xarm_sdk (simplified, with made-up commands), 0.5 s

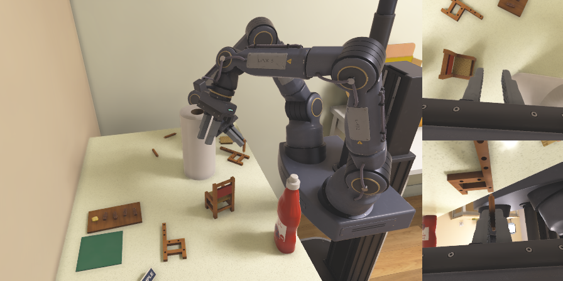R 323 -133 61, -57 59 -57, -72 -70 0, 8. L 485 42 207, 38 17 -91, 41 -91 0, 27. Base. Camera 617 814 686, -16 -83 -53, -98 20 -2
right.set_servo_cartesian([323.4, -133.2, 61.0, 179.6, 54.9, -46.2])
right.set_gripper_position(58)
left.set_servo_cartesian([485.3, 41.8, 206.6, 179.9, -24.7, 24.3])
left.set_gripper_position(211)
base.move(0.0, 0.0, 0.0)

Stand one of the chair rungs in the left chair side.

right.set_servo_cartesian([323.2, -133.6, 58.5, 179.6, 54.9, -46.1])
right.set_gripper_position(0)
left.set_servo_cartesian([485.1, 41.6, 206.7, 179.9, -24.7, 24.3])
base.move(0.0, -0.1, 0.0)
